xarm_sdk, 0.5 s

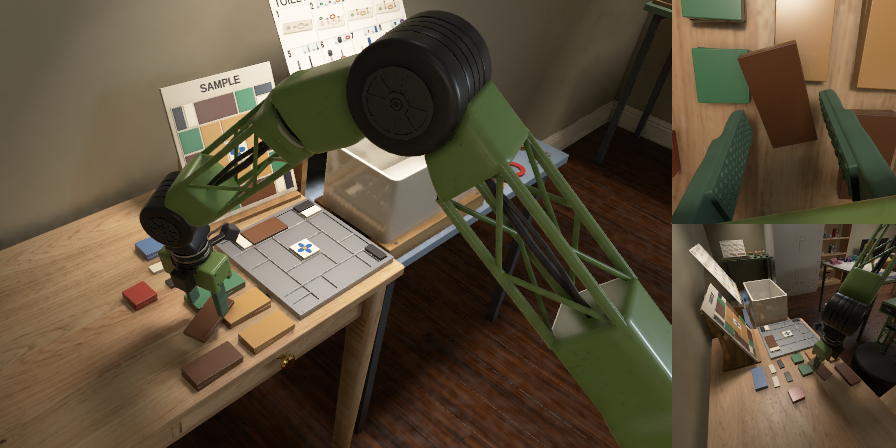R 898 151 51, -1 -21 -98, -97 -23 6, 53. Base. Camera 242 667 890, 48 -63 -61, -74 -66 10
arm.set_servo_cartesian([898.2, 151.0, 51.3, 176.6, -11.6, -76.1])
arm.set_gripper_position(436)
base.move(0.0, 0.0, 0.0)

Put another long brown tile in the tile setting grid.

arm.set_servo_cartesian([898.7, 150.6, 24.2, 175.7, -14.5, -75.9])
base.move(0.2, 0.0, 0.0)
